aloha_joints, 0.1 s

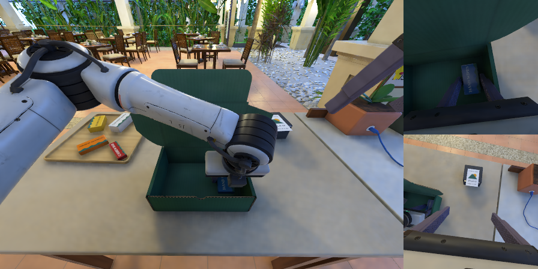R joints 119 58 -73 104 -77 109 41, 438 -279 274, 35 6 -93, 18 -98 0, 128. L joints 107 6 -100 110 -96 84 113, 397 -27 23, 34 5 -94, 14 -99 0, 57. Torso joints 200. Base. Head 8 40. Camera 154 12 399, 76 11 -64, 14 -99 0
[1.861, 0.096, -1.743, 1.920, -1.674, 1.471, 1.966, 0.45, 2.075, 1.007, -1.268, 1.823, -1.338, 1.910, 0.712, 1.00, 0.200, 0.000, 0.000, 0.000, 0.140, 0.697]

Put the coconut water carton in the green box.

[1.885, 0.103, -1.713, 1.916, -1.641, 1.493, 1.950, 0.45, 2.075, 1.007, -1.268, 1.824, -1.337, 1.910, 0.713, 1.00, 0.200, 0.000, 0.000, 0.000, 0.140, 0.697]
